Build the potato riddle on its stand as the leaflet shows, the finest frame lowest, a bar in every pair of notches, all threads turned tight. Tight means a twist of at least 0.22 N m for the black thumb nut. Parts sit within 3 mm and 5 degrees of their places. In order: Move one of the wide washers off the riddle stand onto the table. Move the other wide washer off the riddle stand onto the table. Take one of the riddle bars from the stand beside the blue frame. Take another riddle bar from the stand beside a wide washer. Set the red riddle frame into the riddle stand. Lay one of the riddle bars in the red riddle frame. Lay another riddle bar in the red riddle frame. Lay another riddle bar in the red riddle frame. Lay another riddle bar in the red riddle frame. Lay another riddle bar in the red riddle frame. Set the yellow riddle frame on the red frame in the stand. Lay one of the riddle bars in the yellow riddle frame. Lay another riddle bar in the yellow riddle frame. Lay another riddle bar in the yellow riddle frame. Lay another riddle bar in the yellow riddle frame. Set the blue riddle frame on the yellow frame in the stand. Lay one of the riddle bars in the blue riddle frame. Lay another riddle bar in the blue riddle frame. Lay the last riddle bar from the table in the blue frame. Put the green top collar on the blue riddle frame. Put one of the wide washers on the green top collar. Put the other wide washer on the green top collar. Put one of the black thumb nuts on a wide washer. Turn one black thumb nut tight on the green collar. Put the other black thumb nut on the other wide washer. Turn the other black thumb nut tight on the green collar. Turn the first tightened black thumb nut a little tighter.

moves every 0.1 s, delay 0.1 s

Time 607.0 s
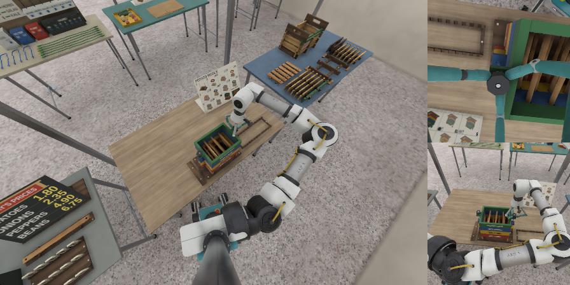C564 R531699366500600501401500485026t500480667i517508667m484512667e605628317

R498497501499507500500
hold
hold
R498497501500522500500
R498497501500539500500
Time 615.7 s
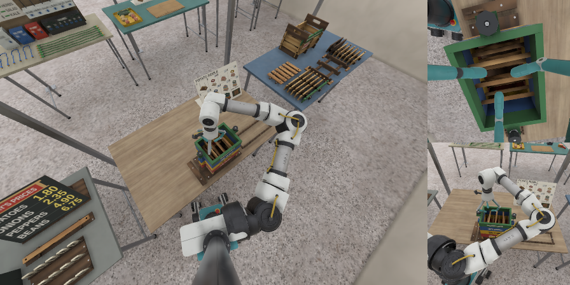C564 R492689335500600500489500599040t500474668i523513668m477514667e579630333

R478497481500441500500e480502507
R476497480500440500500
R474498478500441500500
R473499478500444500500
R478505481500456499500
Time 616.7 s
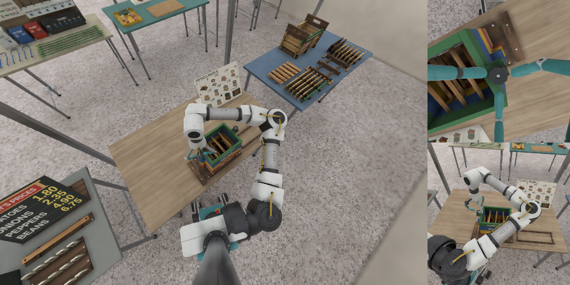C564 R479691323500600500404500529040t500474668i523513668m477514667e564634338

R499504500500494500500e502503500
R499510501500489500500e504505500
R499515501500490500500
R499516500
R499515498
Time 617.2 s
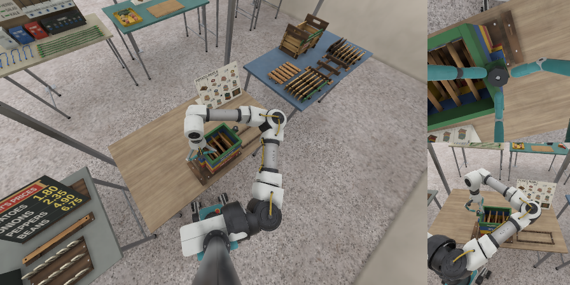C564 R478696324500600500402500519040t500474668i523513668m477514667e564637339

R499511498
hold
R500501498
hold
hold
hold
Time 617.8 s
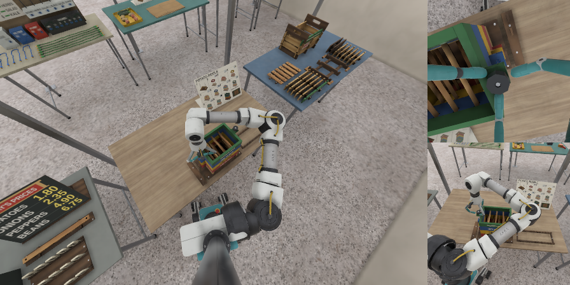C564 R478699324500600500402500519040t500474668i523513668m477514667e565638339

R499499499500498500500t500505500i495498500m504497500
hold
R499499499500502500500t500505500i496498500m504497500
R499499499500511500500t500499500i496497500m504497500
R499499499500532500500t500499500i496497500m504498500
R499499499500552499500t500502499i499500499m501500499
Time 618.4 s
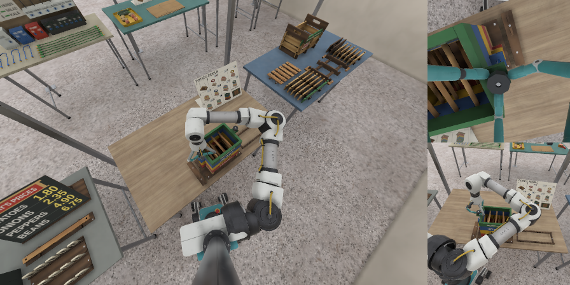C564 R478699324500600500403500525030t500477668i518510668m482510668e565638339

R499499498500566499500t500508497i494498497m504497497e502490498
R500499499500571500500t500512494i488495493m510493493
R499499499500572500500t500512494i487493493m512491493
R499499498500572500500t500509495i491494495m509492495e505490497
R499498498500572500500
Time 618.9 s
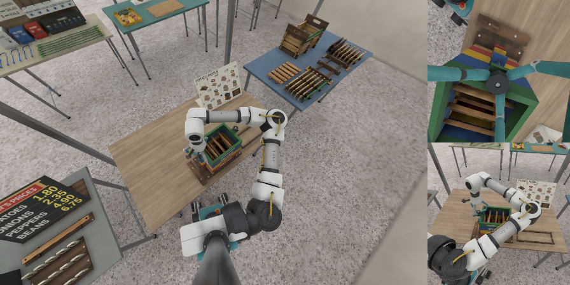C564 R478699324500600500468500595026t500480667i517509667m485512666e565633338

R499498498501573500500i490494495
R499498498501573500500t500510495i489494494m510491494e503488496
R498498498501572500500t500511494i487493493m511490493
R498498498500572500500m511489493
R498498498500572500500t500511494e504488496
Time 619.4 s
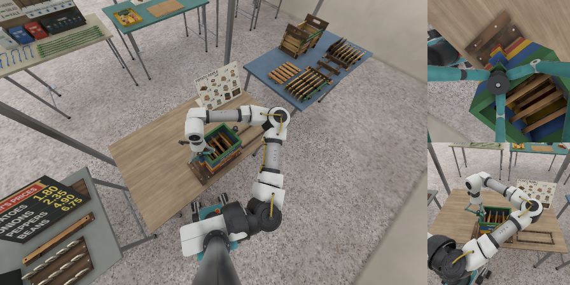C564 R478699324500600500570500571026t500480666i517509666m485512666e565628337

R498498499500573500500
R498498499501573500500
R498498499501573500500e504486495
R498498499501572500500
R498498499500572500500e502482493
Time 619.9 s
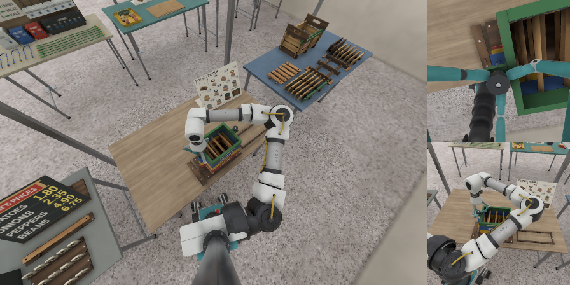C564 R478699323500600500595500470026t500480666i517508666m486513666e566622335

R498498500500569500500
R498498500500549500500i484496493m506486494
R499498500500526500500i482500492m502482494
Ri484503494m501479494
hold
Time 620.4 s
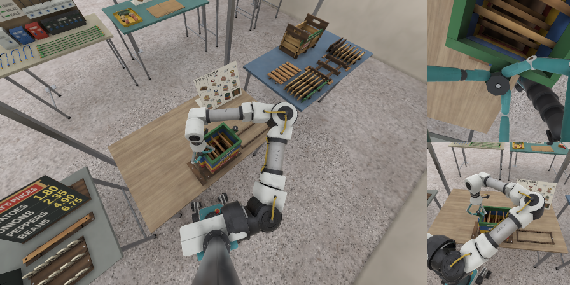C564 R478700324500600500550500413025t500480666i517501666m491518666e565618333

Rt500511495i485506495m501477494
Rt500508496i491500496m504485495
Rt500503499i496501499m501495499
Rt500499500i500501500m499500500
Ri500501500m498500500
Rt500498500i500502500m497499500
Rt500497500i500502499m497499500
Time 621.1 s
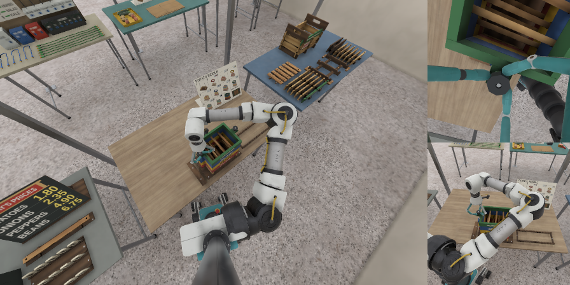C564 R478699324500600500549500413030t500479666i520501667m491520666e565618333

Rt500494500i504506499m492500500
Rt500496501i505509500m490500501
Ri504509501m490496501
R500499499i500507501m495495501
R500498499i498503501m498496501
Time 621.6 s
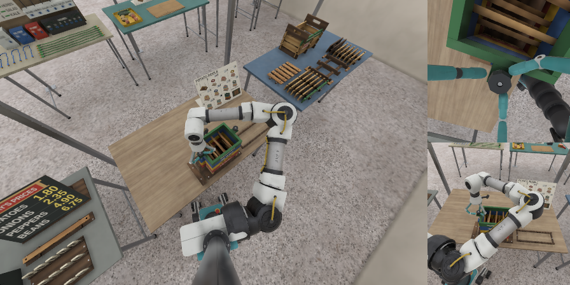C564 R478699324500600500549500413042t500474667i526511667m478517667e565618334

R500492499m499498500
R499484499
R499472499
R499463499
R500456498
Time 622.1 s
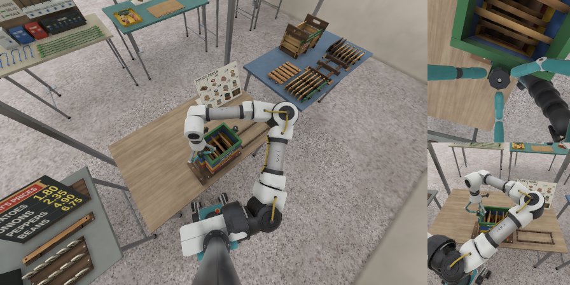C564 R478693324500600500549500413041t500474667i524513668m477514667e566615332

R499454498
R499453498
R499457499e501482490
R499470499
R499485499
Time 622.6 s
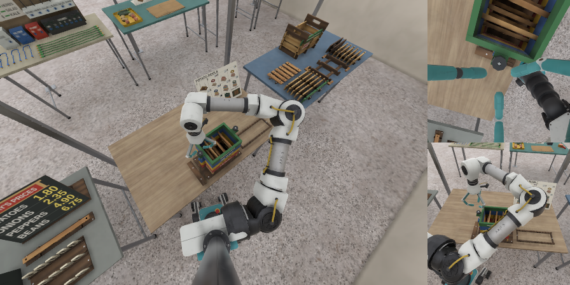C564 R478674324500600500549500413041t500474667i524513668m477514667e567607328

hold
R499498499
hold
hold
hold
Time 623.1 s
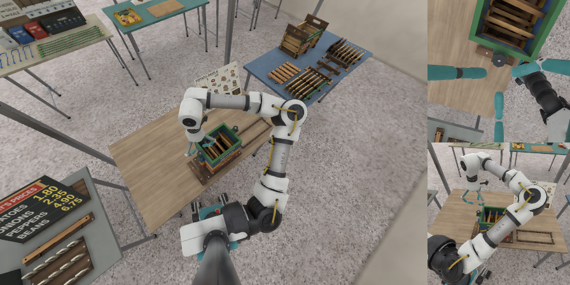C564 R478671324500600500549500413041t500474667i524513668m477514667e566606328

hold
hold
hold
hold
hold
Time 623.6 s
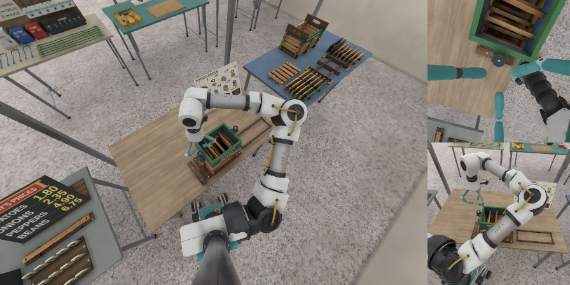C564 R478671324500600500549500413041t500474667i524513668m477514667e566606328

hold
hold
hold
hold
hold
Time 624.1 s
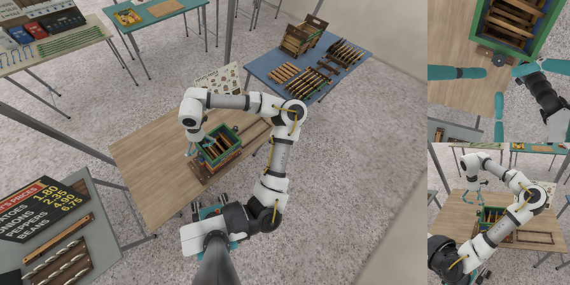C564 R478671324500600500549500413041t500474667i524513668m477514667e566606328

done
